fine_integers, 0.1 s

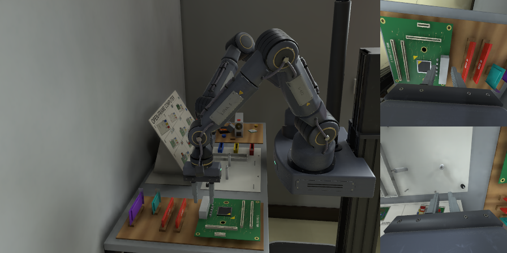R 428 101 72, 0 0 -100, 0 100 0, 22. L 411 371 75, -1 -1 -100, 100 -1 -1, 38. Base. Camera 257 1326 679, 18 -92 -35, -98 -17 -5
42840,10065,7221,6,31409,-78,2169,41125,37084,7505,-22326,-22099,131,3799,0,0,0

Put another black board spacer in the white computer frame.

42817,4497,7955,-11,31419,-111,2169,41129,37073,7516,-22320,-22093,112,3799,1,4,1
